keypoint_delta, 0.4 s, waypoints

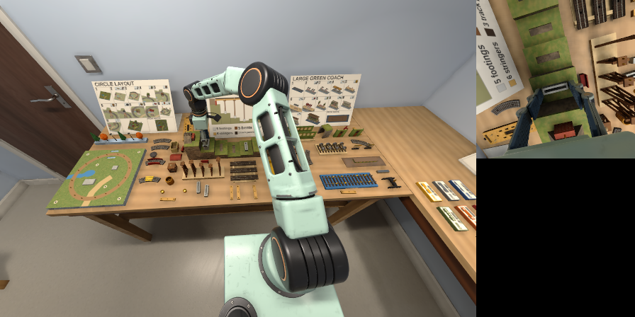R -169 614 590, 0 100 0, 6 0 -100, 65. Base. Camera 699, 0 79 61, 100 0 0

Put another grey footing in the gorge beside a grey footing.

R498447483499500505501500496 B500500500
